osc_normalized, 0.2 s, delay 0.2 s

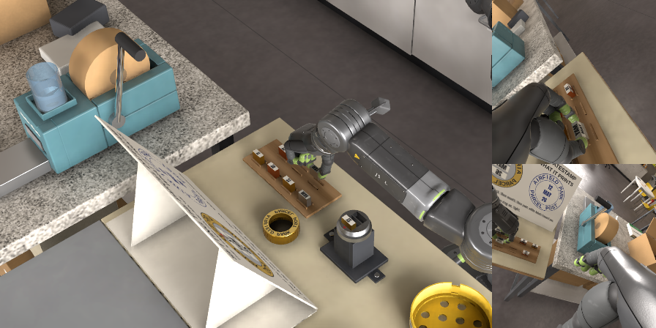R 329 -289 334, 0 0 -100, 100 0 0, 96, tips 15 -12 123, 21 106 124, 4 106 125, -13 107 122, -28 104 102. L 498 -88 54, 0 0 -100, -25 97 0, 10, tips 15 -29 124, 16 -65 125, 6 -43 71, -10 -40 63, -21 -39 57. Base. Camera 931 938 1207, -19 -68 -71, -93 36 -9

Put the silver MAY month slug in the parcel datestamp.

[-0.002, 0.001, 0.001, 0.000, 0.000, 0.000, -1.00, 0.000, 0.000, 0.000, 0.000, 0.000, 0.000, 0.000, 0.000, 0.000, 0.000, 0.000, 0.000, 0.000, 0.000, 0.000, -0.007, 0.205, 0.187, 0.000, 0.000, 0.000, 1.00, 0.000, 0.000, 0.000, 0.000, 0.000, 0.000, 0.000, -0.001, -0.017, 0.001, 0.000, -0.015, -0.003, 0.001, -0.009, 0.000, 0.000, 0.000]
